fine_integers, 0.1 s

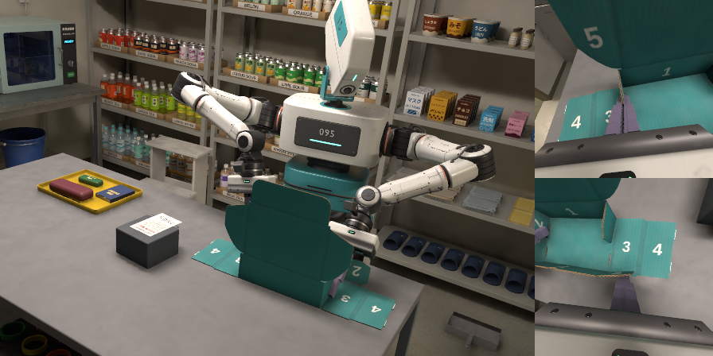R 474 -101 37, 26 20 -94, -14 -96 -24, 0. L 611 154 20, 73 -13 -68, -18 -98 0, 3. Base. Camera 1672 304 718, -89 -28 -37, -34 94 9
47400,-10075,3703,-28821,2502,-3556,0,61100,15382,1980,28030,-2550,12333,262,0,0,0

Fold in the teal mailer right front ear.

50355,-9730,3439,-28853,2410,-3115,30,61069,15424,563,28192,-2598,11926,348,-16,7,5
